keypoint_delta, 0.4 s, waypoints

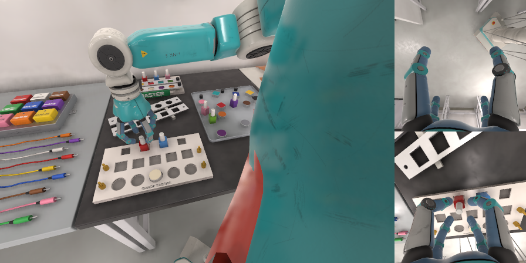R -156 309 299, 0 100 -2, 76 -1 -65, 42, tips 0 -28 123, 27 0 123, 0 28 124, -28 0 123. L -458 -149 -327, 0 100 0, 50 0 87, 126, tips 0 73 123, 73 0 123, 0 -73 123, -73 0 123. Base. Head -60 45. Camera 377, 0 71 71, 100 0 0

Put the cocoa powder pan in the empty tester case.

R544464527496500502505500499t500500500i500500500m500500500r500500500 L500500500 B500500500
